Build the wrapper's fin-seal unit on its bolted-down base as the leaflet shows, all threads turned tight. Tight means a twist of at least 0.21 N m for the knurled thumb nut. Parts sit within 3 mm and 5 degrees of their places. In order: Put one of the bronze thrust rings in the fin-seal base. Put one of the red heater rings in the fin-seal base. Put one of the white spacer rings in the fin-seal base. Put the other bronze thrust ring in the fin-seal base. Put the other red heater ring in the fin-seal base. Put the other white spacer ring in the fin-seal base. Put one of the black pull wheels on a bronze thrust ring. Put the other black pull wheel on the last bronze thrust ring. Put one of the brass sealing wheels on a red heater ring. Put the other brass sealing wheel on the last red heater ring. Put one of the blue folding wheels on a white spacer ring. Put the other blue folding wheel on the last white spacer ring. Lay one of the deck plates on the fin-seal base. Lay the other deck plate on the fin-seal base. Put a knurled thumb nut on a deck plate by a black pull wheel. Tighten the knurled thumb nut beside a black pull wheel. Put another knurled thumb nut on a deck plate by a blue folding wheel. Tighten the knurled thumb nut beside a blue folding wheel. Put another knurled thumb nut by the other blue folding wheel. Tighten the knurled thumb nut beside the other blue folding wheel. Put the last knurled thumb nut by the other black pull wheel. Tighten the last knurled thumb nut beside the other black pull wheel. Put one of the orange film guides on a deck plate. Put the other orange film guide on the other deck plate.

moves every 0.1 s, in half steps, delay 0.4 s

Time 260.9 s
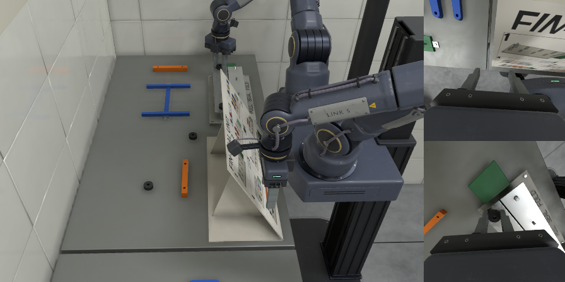C540 R510707603500600500584500445026e574606617 L534679414500600500497500600064e604588398

R500498500500504500512
Re504504504
hold
hold
hold
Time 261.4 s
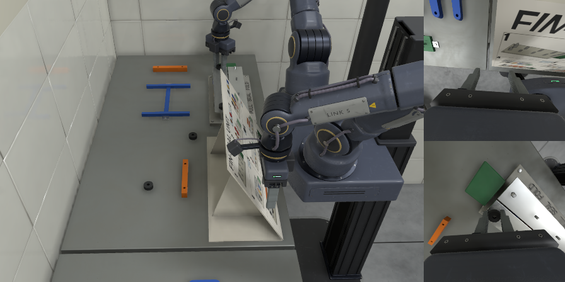C540 R510707603501600500574500432025e573604616 L534679414500600500497500600064e604588398

hold
R502488498500500500500
R502466498500498500500
R500452486500480500500
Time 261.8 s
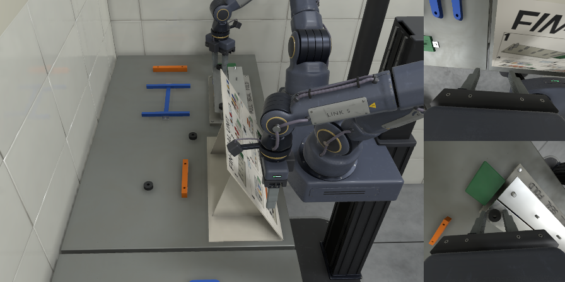C540 R509707603500600500573500432037e573605616 L534679414500600500497500600064e604588398

R493456464500454500500e504486490
R485470444500436500500e490504502
R481486432500428500500e476516510
R481498426500426500500e464522515
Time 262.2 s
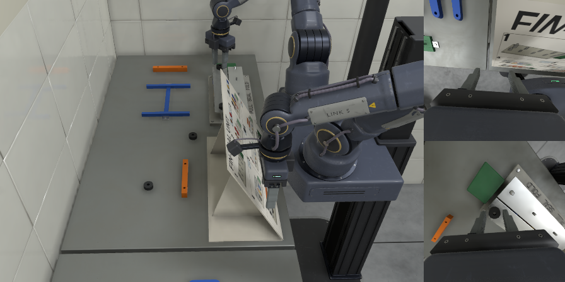C540 R509704603500600500573500432037e574603614 L534679414500600500497500600064e604588398

R481504426500428500500e456528515
R481508428500428500500e448532515
R483510430500428500500e444534511
R481512428498430500500e440534507
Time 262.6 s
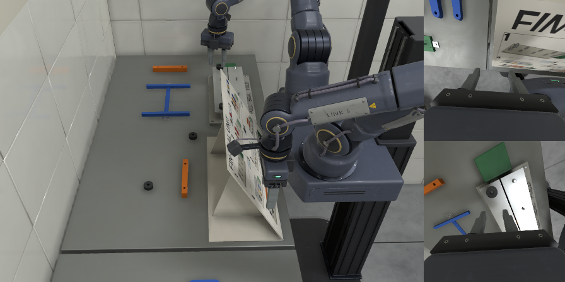C540 R506697592500600500595500468037e572602614 L534679414500600500497500600064e604588398

R481512426498428500500e434538503
R483512428500428500500e432538497
R483512430500428500500e430538491
R481510428500428500500e428538487
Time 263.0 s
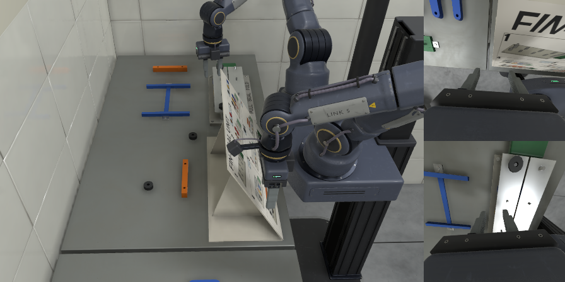C540 R502699575500600501596500529037e561608617 L534679414500600500497500600064e604588398

R481510426500428500500e426536481
R483512428500428500500e428536475
R483512430498430500500e431536469
R483512428498428500500e433534465
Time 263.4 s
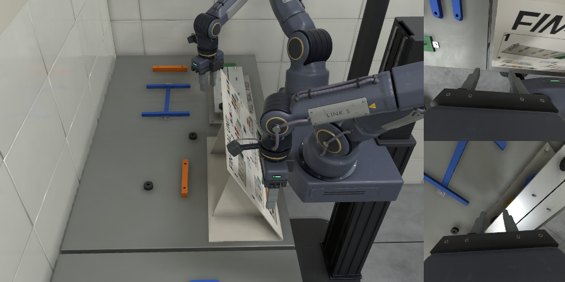C540 R497702559500600500566500575037e547617616 L534679414500600500497500600064e604588398

R481512428500428502500e435534461
R481510430500430502500e437534453
R483510428500430500500e441530451
R485510432500430500500e447528451
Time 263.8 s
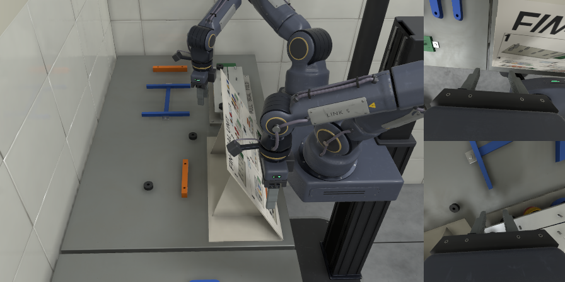C540 R494704545501600500525500597037e531625611 L534679414500600500497500600064e604588398

R483510434498432500500e451526447
R485510442498442500500e461522457
R489508454500454502500e469518461
R493504468500468502500e479514472
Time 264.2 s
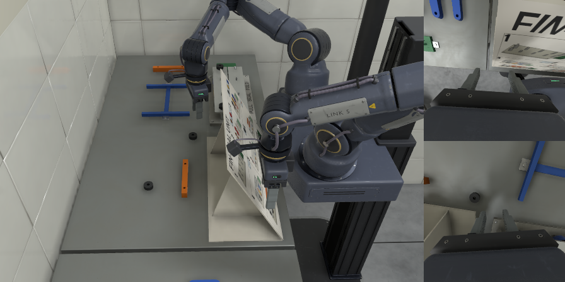C540 R489707528500600500465500594037e517632601 L534679414500600500497500600064e604588398

R498500486500486500500
hold
hold
hold
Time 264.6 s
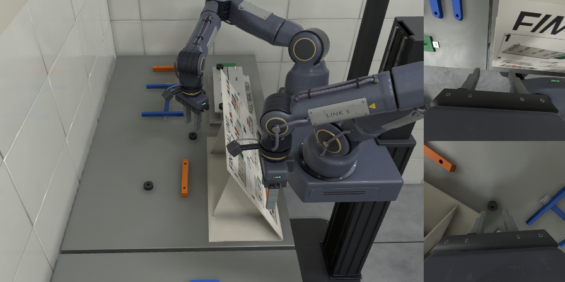C540 R486710516500600500431500572037e508637591 L534679414500600500497500600064e604588398

hold
R502500502
hold
hold
R502498502
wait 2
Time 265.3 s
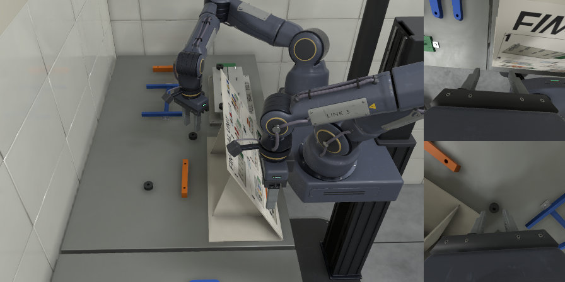C540 R486710515500600500428500570037e507638589 L534679414500600500497500600064e604588398

R504516500500498500505
R504534500
R502540500
R502538500
R502530500
R502522502e498518502
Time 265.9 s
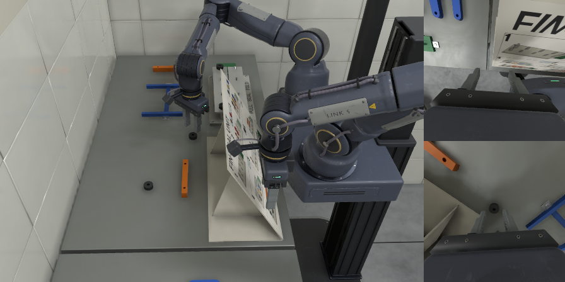C540 R486712515500600500428500569037e507638589 L534679414500600500497500600064e604588398

R500510502
hold
R502498500
hold
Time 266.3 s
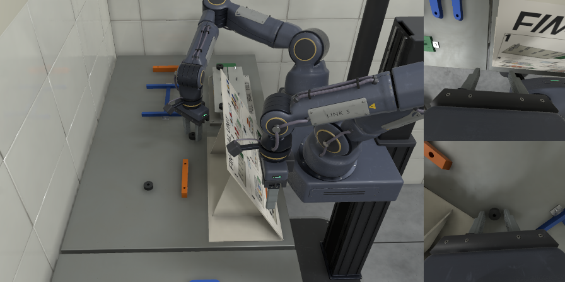C540 R486720515500600500428500569042e506642588 L534679414500600500497500600064e604588398

R502498500500500502460
R502498500500500500460
R502500500500500500460
R502500500498500500463
hold
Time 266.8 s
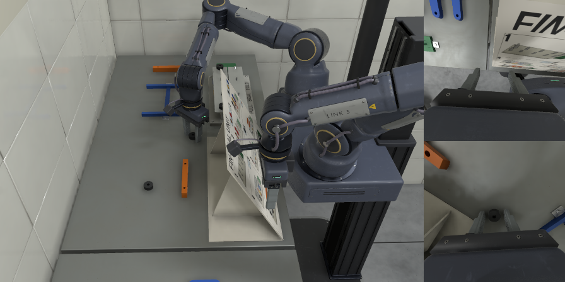C540 R486721515500600500428500569042e505644589 L534679414500600500497500600064e604589398

R502500502500500500500
hold
hold
R502496502
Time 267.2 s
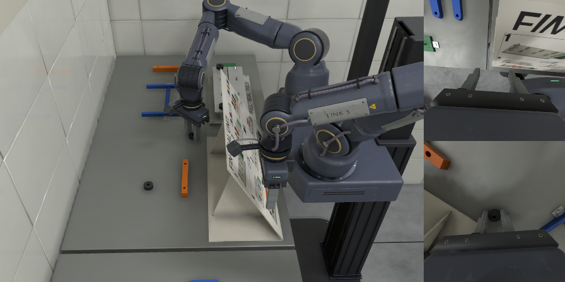C540 R486721515500600500428500569027e505644589 L534679414500600500497500600064e604589398

R502476500
R502452502
R506436512500492502500e516466518
R512432526500482500500e525466528
R525440552500474500500e541468547
R533458573500468500500e557472565
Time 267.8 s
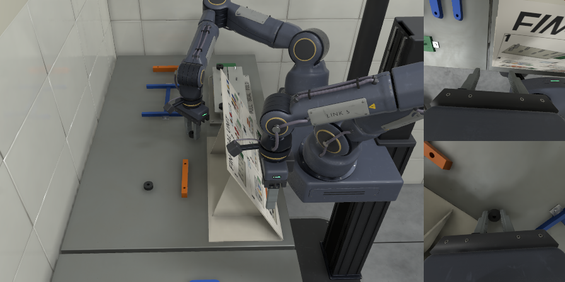C540 R486719515500600500428500569027e506642589 L534679414500600500497500600064e604589398

R540470587500464500500e571478577
R542478589500462498500e577482573
R542484591500462498500e583488568
R542486591500464500500e591490564
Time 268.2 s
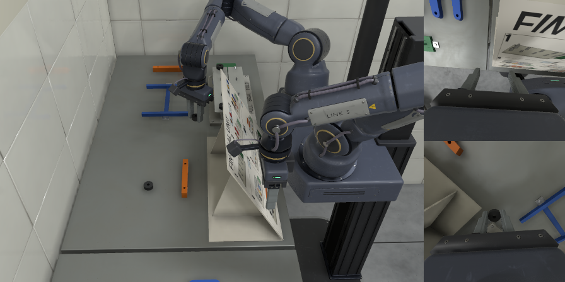C540 R489705523499600500418500558027e511635595 L534679414500600500497500600064e604588398

R542488591502464500500e595492558
R542488591502462500500e601494552
R542488589500464500500e605498544
R542488589500464500500e609500538
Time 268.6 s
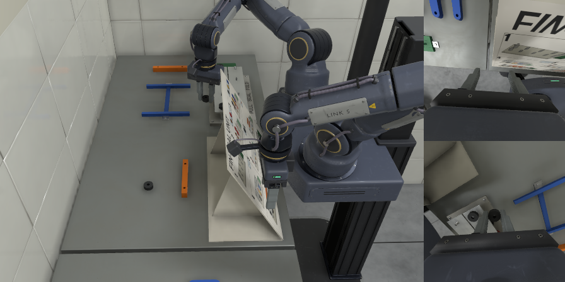C540 R497700540500600499407500536027e528631611 L534679414500600500497500600064e604588398

R542488591500462500500e611504530
R542488589502462500500e608508522
R542488591502464500500e606512514
R542490591502462500500e604516508
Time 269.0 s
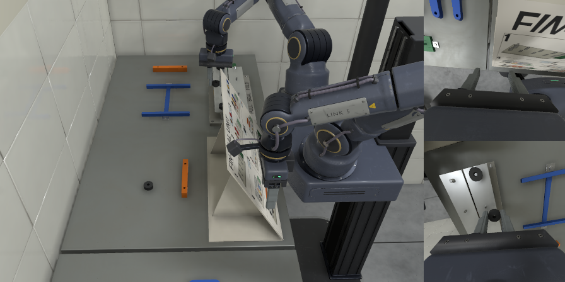C540 R506698562500600499400500506027e550629623 L534679414500600500497500600064e604588398

R542494587500464500500e596518500
R540500587500464500500e590522496
R533510575502468500500e568524495
R527520562502472500500e550526495
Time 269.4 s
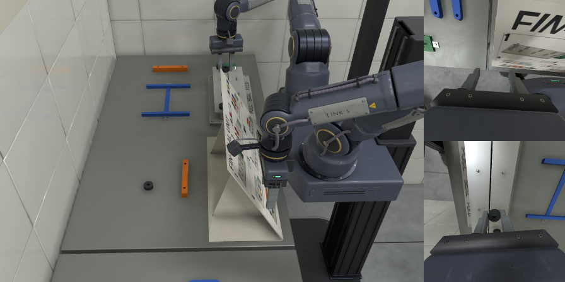C540 R514695580500600500402500482027e575631629 L534679414500600500497500600064e604588398

R517528536500480500500e528524497
R508532516500488500500e514524502
R504522506
hold
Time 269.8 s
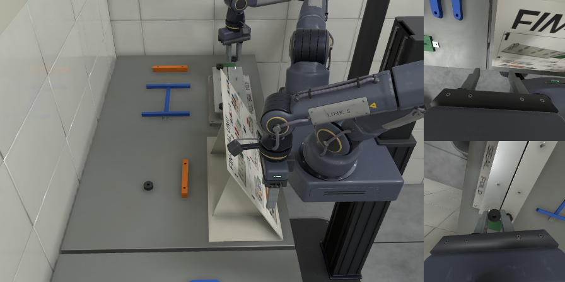C540 R523696600500600500411500455027e594636628 L534679414500600500497500600064e604588398

hold
R500498498
hold
hold
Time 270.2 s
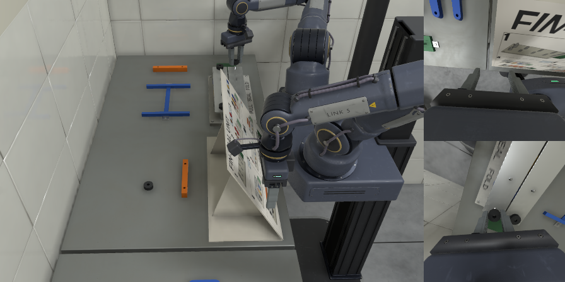C540 R524702604500600499415500448027e598641628 L534679414500600500497500600064e604588398

R500498498
R498498496
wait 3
R502502500
R502506500
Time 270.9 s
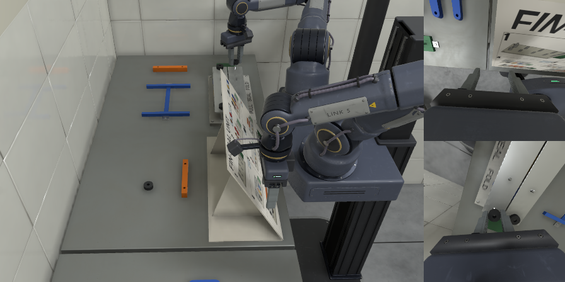C540 R524701603500600499414500448027e598641629 L534679414500600500497500600064e604588398

R502510498
R502510498
R502510500
R502510500
R500510498
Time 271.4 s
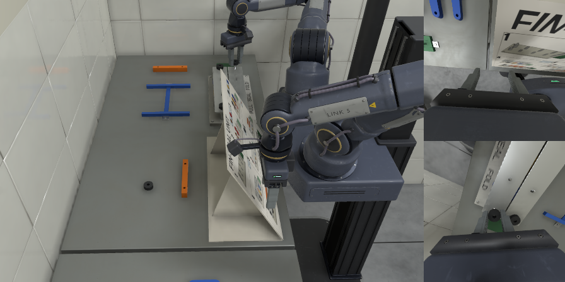C540 R524702603500600499414500448027e598641629 L534679414500600500497500600064e604588398

R500510498
hold
hold
R500502500500542500500e500500500
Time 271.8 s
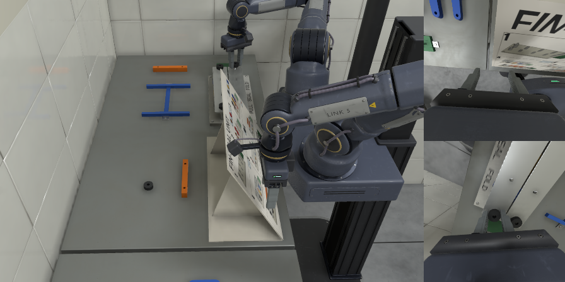C540 R524704603500600499414500448027e598642629 L534679414500600500497500600064e604588398

R500502500500586500500
R500502500500604500500e500488498
R502502500500604500500
R502502500500604500500e496486496
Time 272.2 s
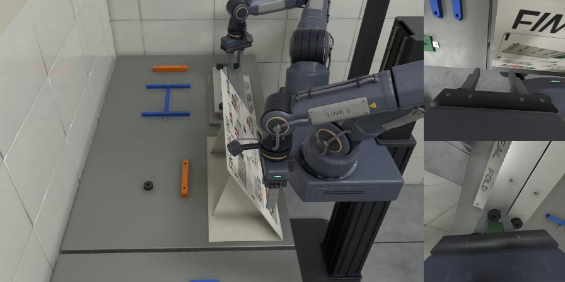C540 R524706603500600500414500448027e598643629 L534679414500600500497500600064e604588398

R502502500500606498500
R502502500500606500500e500488498
R502502500500606500500
R502502500500604498500e498482498
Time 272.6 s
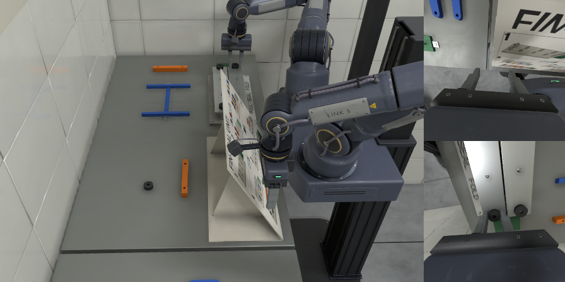C540 R524706603499600500401499515027e598640628 L534679414500600500497500600064e604588398

R502502500500604500500
R502502500500606500500e498482496
R502502500498604500500
R502502500498608500500e496482494
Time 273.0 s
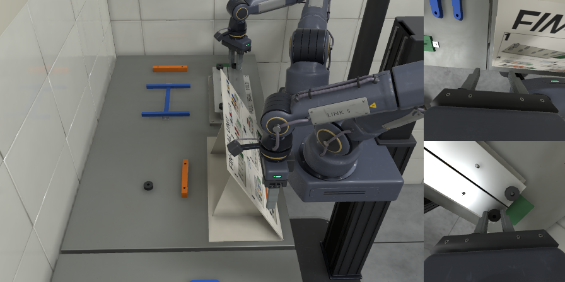C540 R524706603499600500440500580027e598636628 L534679414500600500497500600064e604588398

R502502500500606500500
R502502500500606500500e498484496
R502502500500606500500
R502502500500604500500e494478494
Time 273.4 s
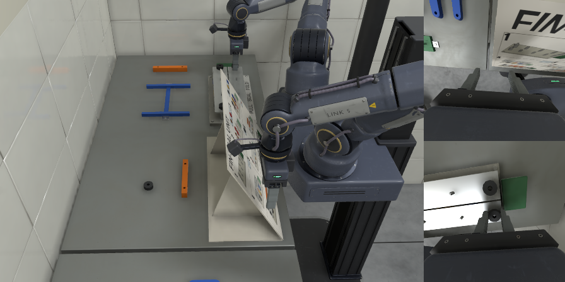C540 R524706603499600500512500599027e597632627 L534679414500600500497500600064e604588398

R502502498498604500500
R502502498498606500500e494476492
R502502498500606500500e494478492
R502500498500604500500
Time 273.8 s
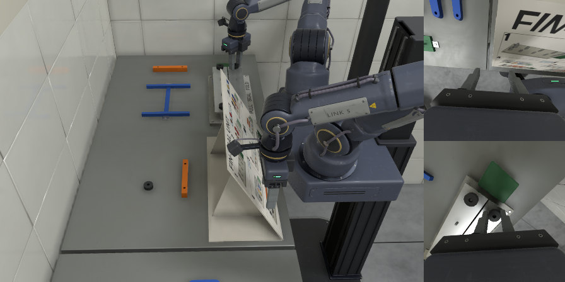C540 R524706603499600501579500562027e596627626 L534679414500600500497500600064e604588398

R502500498500606500500e492474490
R500500498500606500500
R500500500500596500500e492476490
R500500500500560500500
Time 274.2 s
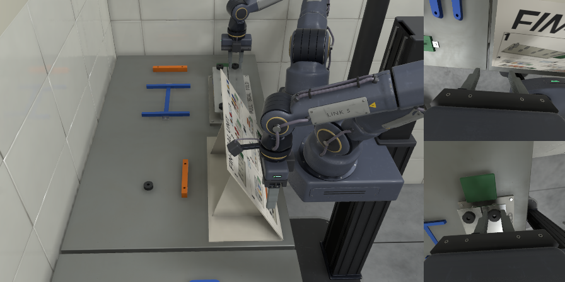C540 R524706603500600501599500490027e595622624 L534679414500600500497500600064e604588398

R500500500500520500500
R500500500500504500500
hold
hold
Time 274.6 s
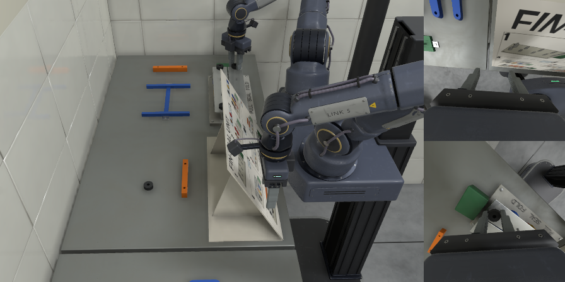C540 R524706603500600500564500423027e593616621 L534679414500600500497500600064e604588398

R500500500500500500510
R500500500500500500509
hold
hold
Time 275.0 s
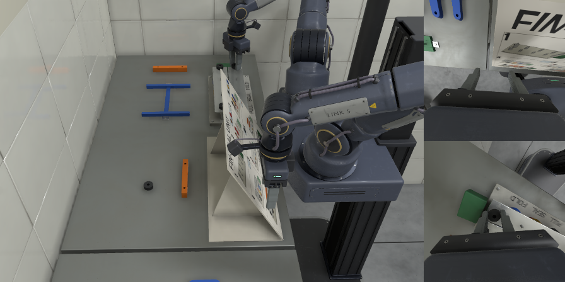C540 R524706603500600500557500418027e593615621 L534679414500600500497500600064e604588398

R502500498500492500500
R502500498500456500500
R502500500500418500500e508526512
R500500500500400500500
R500500500500394500500e508530512
